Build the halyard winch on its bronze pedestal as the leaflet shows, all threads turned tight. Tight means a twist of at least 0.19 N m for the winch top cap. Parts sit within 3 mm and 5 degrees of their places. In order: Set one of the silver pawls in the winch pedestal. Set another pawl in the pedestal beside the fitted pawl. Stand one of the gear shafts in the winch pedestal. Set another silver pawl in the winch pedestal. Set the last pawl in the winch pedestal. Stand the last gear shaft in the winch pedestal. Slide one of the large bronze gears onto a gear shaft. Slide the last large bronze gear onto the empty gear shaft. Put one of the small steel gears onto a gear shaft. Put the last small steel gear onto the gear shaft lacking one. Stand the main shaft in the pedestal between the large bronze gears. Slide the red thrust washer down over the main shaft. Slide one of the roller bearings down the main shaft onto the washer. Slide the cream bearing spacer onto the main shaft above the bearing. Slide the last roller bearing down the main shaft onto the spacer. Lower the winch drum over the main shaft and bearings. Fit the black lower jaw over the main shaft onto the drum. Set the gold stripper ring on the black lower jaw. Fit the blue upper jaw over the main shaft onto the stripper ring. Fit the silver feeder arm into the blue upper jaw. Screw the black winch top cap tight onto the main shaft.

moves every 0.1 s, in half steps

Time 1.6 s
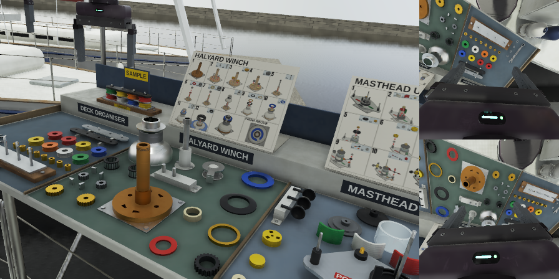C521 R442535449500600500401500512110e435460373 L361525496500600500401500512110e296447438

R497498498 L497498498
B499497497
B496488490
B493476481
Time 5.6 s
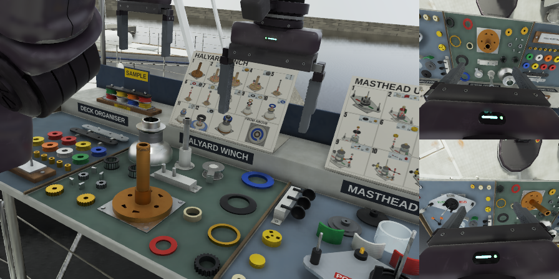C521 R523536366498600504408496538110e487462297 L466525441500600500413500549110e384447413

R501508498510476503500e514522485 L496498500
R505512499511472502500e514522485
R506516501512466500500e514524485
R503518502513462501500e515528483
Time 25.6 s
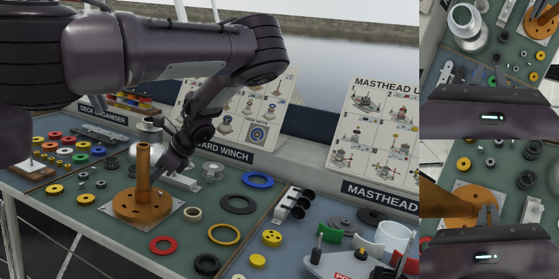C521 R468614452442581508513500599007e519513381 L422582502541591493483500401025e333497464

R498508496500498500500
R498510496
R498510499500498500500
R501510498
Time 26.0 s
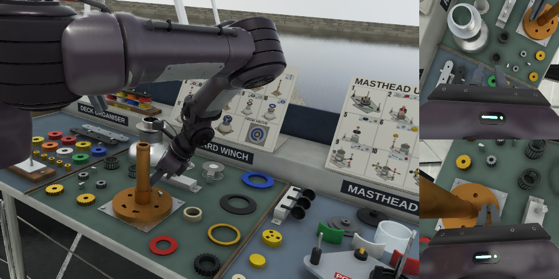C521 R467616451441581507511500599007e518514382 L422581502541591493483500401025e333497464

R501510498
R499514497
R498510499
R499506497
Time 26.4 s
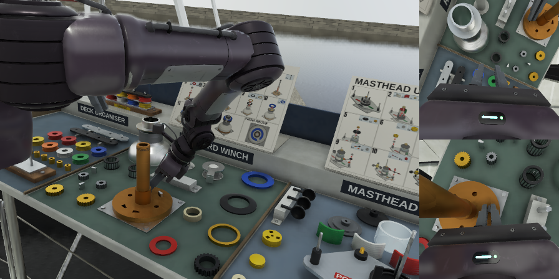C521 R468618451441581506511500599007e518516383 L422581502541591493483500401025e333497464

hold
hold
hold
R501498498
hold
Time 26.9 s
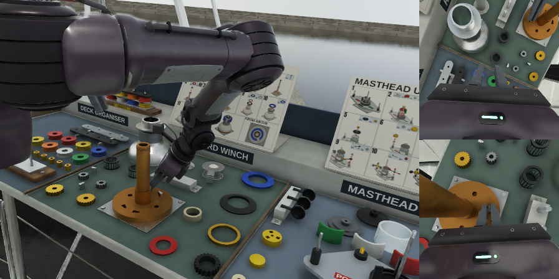C521 R468618451441581506511500599007e518516383 L422581502541591493483500401025e333497464

hold
hold
R498498499500500500510 L499512486501480498500
R498498499500500500508 L498530476500458496500
L496544467500444496500
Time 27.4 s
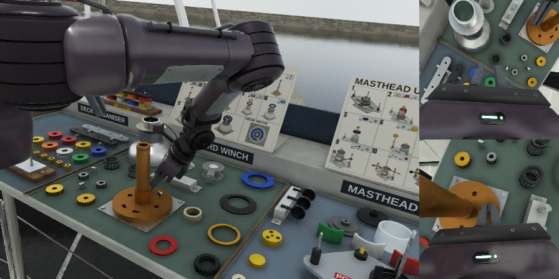C521 R468618451441581506511501599007e518515383 L422585500543590500499500400025e329500463

L498548464500436496500
L499552462502430497500
R502500497 L498554460502426497500e508522507
L498556460502424497500e530518516
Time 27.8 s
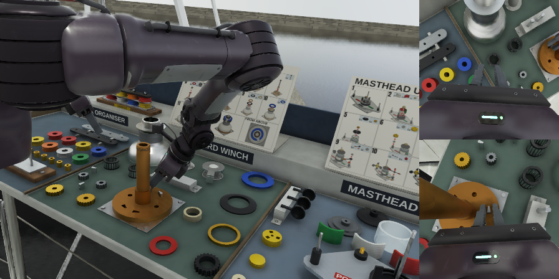C521 R467618452442581506511500599015e518516383 L422596492540589522549500413025e326507463

R502496497 L498556460502426497500
R499480497 L497552461504428498500
R502462501500502500509 L496548463504432498500
R515460525499508497500 L498542468504440498500
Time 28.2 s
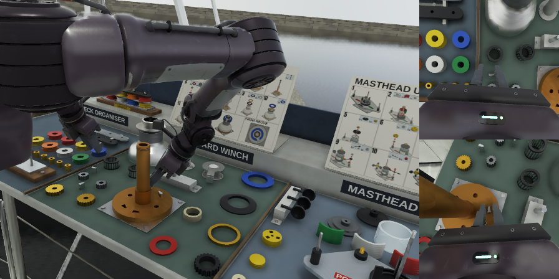C521 R468614452442581507512500599015e519513382 L421608483524588542587500450025e339512468

R533466554500518496500 L497536473504450498500
R541472573499524495500 L499520486503470499500
R545478578497524494500 L499506495
R541484576500524493500
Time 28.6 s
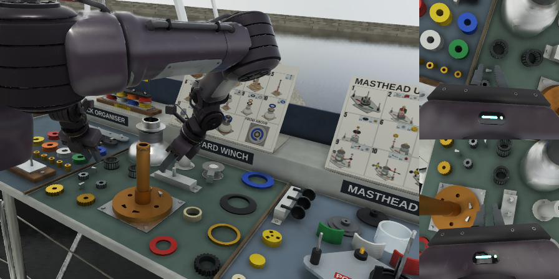C521 R477608467447583514527501596015e515512386 L421614480513587548596500473025e350517470

R535490563500522496500
R522496534499512497500
R507498509
hold
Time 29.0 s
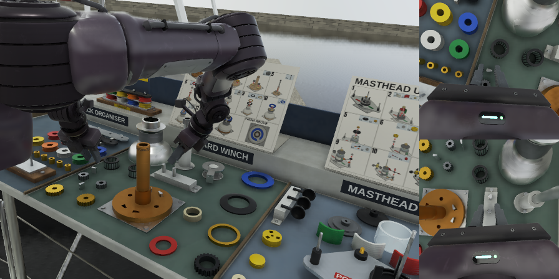C521 R482607476450585519537501593024e512513391 L421614480514587548596500472025e350517470

hold
R499498497
hold
hold
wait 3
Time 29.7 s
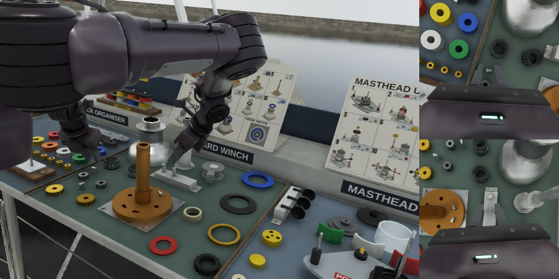C521 R482607476450585519537501593024e512513390 L421614480514587548596500472025e350517470

L497500498
hold
R498500496
L498498499
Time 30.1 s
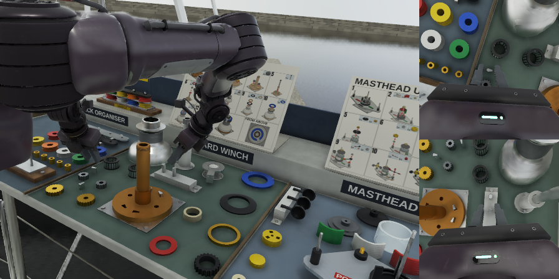C521 R481607476450585519537501593024e512513390 L421614480514587548596500472025e349517470

hold
hold
R502506497
R502514497501500498500
R500522496
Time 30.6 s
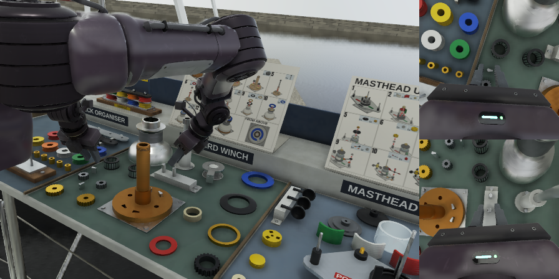C521 R482609475450585519537500593024e512514391 L421614480514587548596500472025e349517470

R499526497
R499526497
R499520497501502498476
R499510497
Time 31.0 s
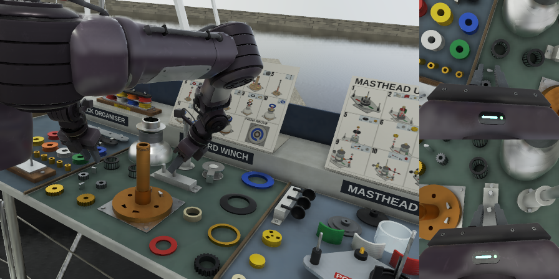C521 R482615475451585520537500593024e511517392 L421614480514587548596500472025e349517470

R499502497
hold
hold
hold
R499496497
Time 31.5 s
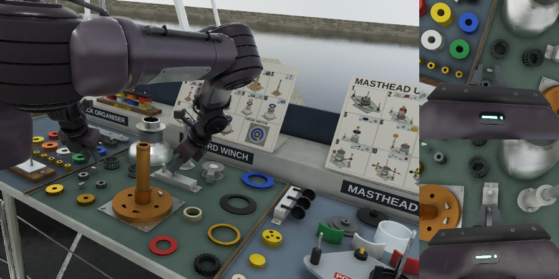C521 R482615475451585520537500593011e511517392 L421614480514587548596500472025e349517470

R499480497
R499460497
R499446497
R499444490
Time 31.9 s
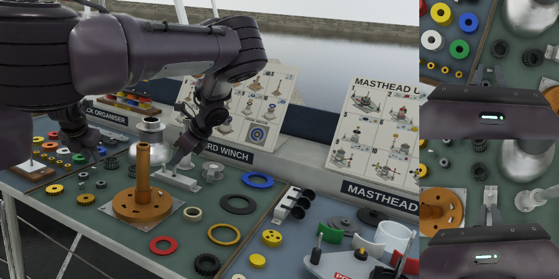C521 R482608475452585520538499593011e512513390 L421614480514587548596500472025e349517470

R498458460
R498478425501498503500
R496494400
R494504388
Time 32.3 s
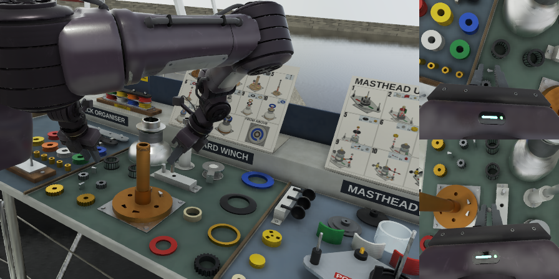C521 R482602462451585520537499593011e521508377 L420614480514587548596500472025e349517470

R488514386
R481522391
R472528407
R468526428498500499500
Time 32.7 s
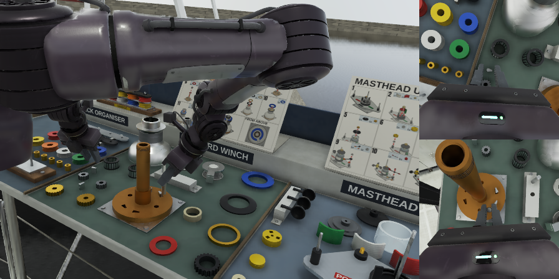C521 R478607438451584520537499593011e528509360 L421614480514587548596500472025e349517470

R479516457
R492506486
R498500499
hold
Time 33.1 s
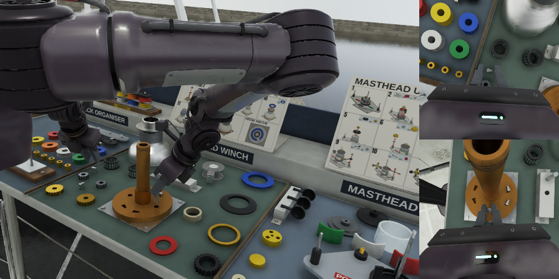C521 R475609433451585520537500593011e529510357 L421614480513587548596500472025e349517470

hold
hold
R498500499e500496507
R498506499e498498511
R498510499
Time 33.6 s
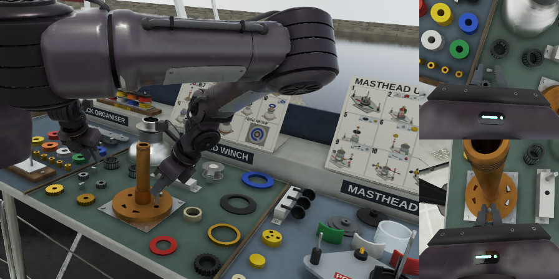C521 R475610433451585520537500593011e529510358 L421614480514587548596500472025e349517470

R497510498
R498510496
R499510497e503514502
R499510497e501516503
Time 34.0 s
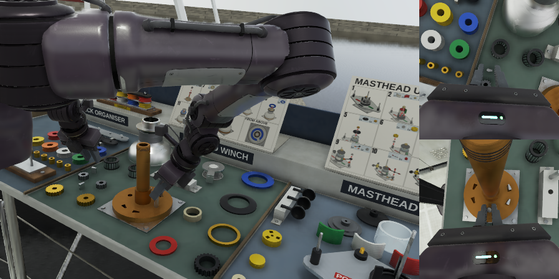C521 R475613433451585520537500593011e529512358 L421614480514587548596500472025e349517470

R498510499e502518504
R498508499
hold
hold
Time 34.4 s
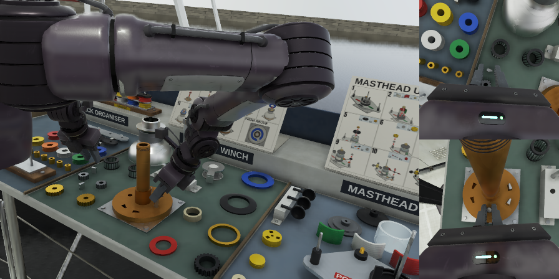C521 R475614433451585520537500593011e529514358 L421614480514587548596500472025e349517470

R498498499
hold
hold
hold
R499498497500500500510 L501506498
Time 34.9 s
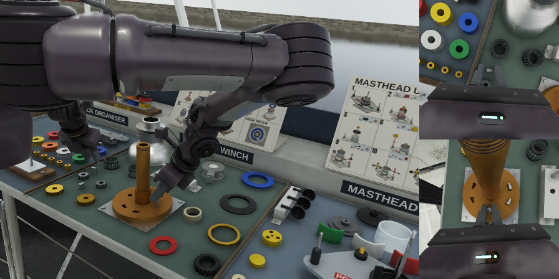C521 R475614433451585520537500593011e529514358 L421614480514587548596500472025e349517470

R499498497500500500508 L504514498501502498500
L502520497
L501522498500502500500
L500520500
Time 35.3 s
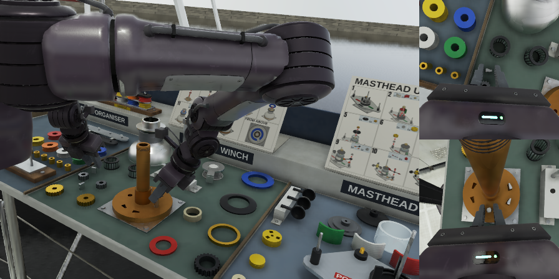C521 R475614433451585520537500593019e529514358 L422619480514587548596500471025e350519470

L498516499
L499510497
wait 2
L497498498500500500483
hold
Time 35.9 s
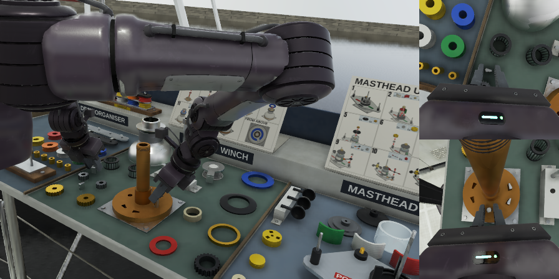C521 R475614433451585520537500593019e529514358 L422621480514587548596500471025e350520470

hold
hold
hold
hold
R498496499
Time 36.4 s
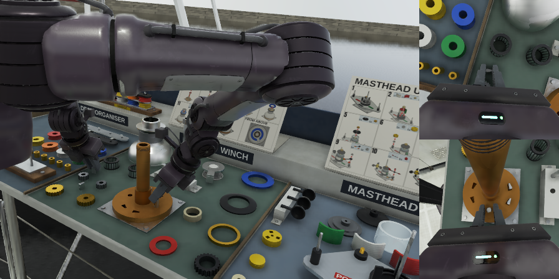C521 R475614433451585520537500593019e529514358 L422621480514587548596500471015e350520470

R498480499
R503460499500502500538
R518448508499510497500
R535446519498518492500
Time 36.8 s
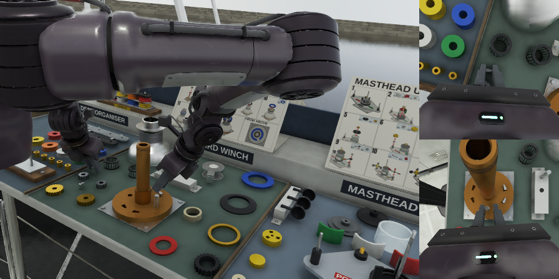C521 R478605435453586522542500591022e530511355 L421621480514587548596500471015e350520470

R548448528494522490500
R553452532494524490500 L500496500
R552456531494524490500 L500478500
R544464524493520491500 L501460494
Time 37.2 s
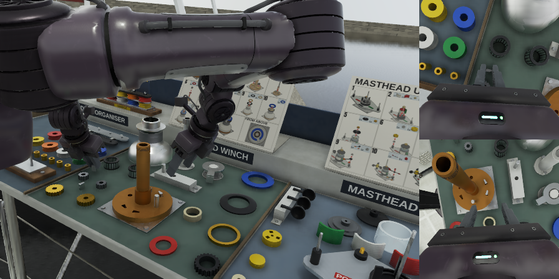C521 R490595441464590525557500582057e529506354 L422617480515587548596500471015e350520470

R524478514496512495500 L515462474500508500500
L531474451502518501500
L547484432500524500500e547494502
R501500498 L556490421500526500500
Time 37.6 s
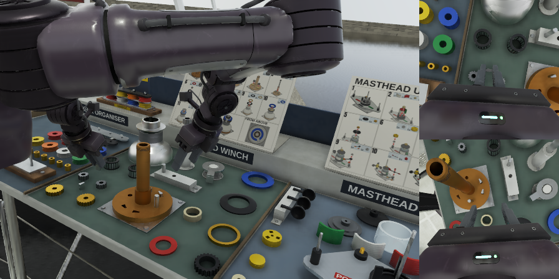C521 R492594443466591525560500580057e529504355 L430612469521587545591500458015e355517471

L560494415500528500500
L562496411500530500500
L562498411500532500500
L559500412501532498500
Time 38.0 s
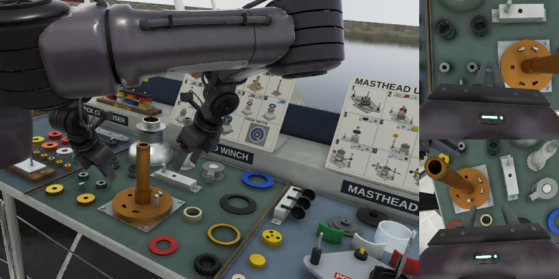C521 R492594443466591525560500580057e529504355 L444612450531587540578501438015e371520469

L557504415499530497500e567508481
L557506420498528499500e564508482
L551506433500524500500
L541504446500518500500
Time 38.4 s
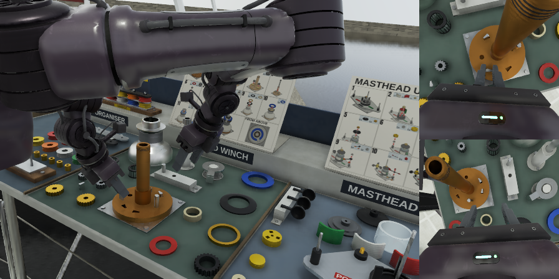C521 R492594443466591525560500580057e529505355 L456614434538587533565500424015e385522465

L523502469500510500500
R496498500 L504500489498504499500
hold
hold
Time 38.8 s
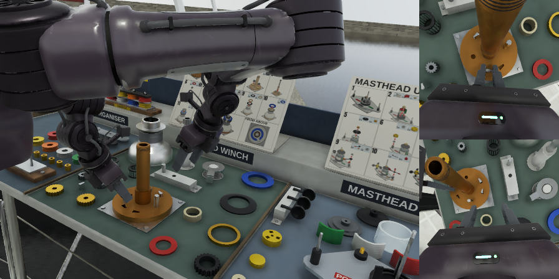C521 R492594443466591525560500580057e529505355 L458614431539587531562500422015e388523464

hold
hold
L498500499
L496504500502500501500
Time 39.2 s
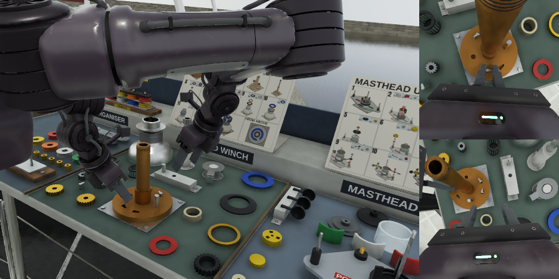C521 R492594443466591525560500580057e529505355 L458614431539587531562500422015e388523464

L493508500
L494510499
L496510500
L498510499
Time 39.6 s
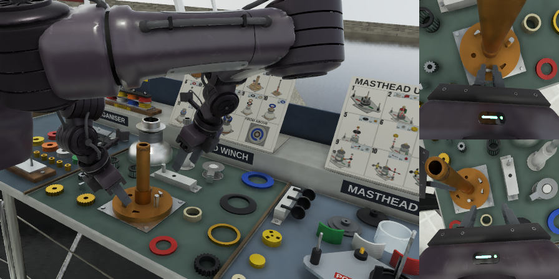C521 R492594443466591525560500580057e529505355 L458617431539587531562501422015e388525464

L498510499
L498510499
L498508499
hold
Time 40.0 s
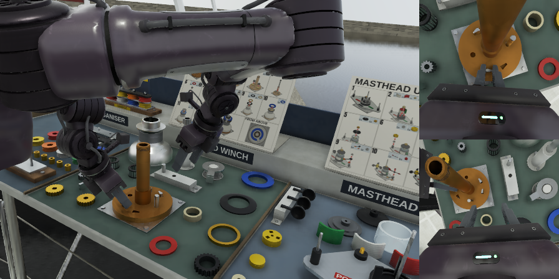C521 R492594443466591525560500580057e529505355 L458619431539587532562501422015e389526463

hold
L498498499
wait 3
L498498499500500500510
L498498499500500500508
hold
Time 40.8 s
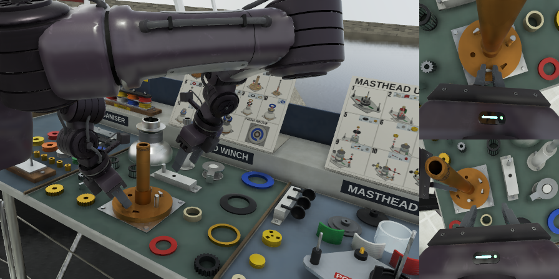C521 R492594443466591525560500580057e529505355 L458618431538587531562501422022e389526463

hold
hold
hold
L496492500
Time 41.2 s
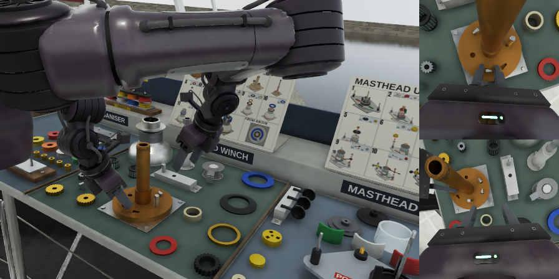C521 R492594443466591525560500580057e529505355 L458618431538587531562501422023e389526463

L496472500501500498500
L485462505501498498495
L459472522502492497500
L433484542505486496500
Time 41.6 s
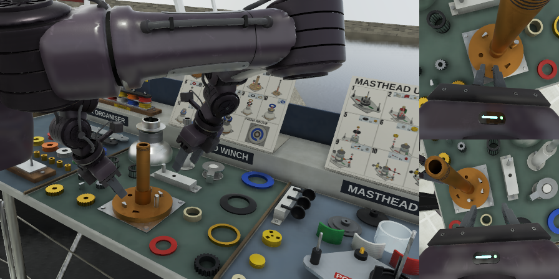C521 R492594443466591525560500580057e529505355 L452612435539586534565500424018e385523465

L414494556505482496500
L404502560506480494500
L403506559506478494500e406484517
L408506557505480496500
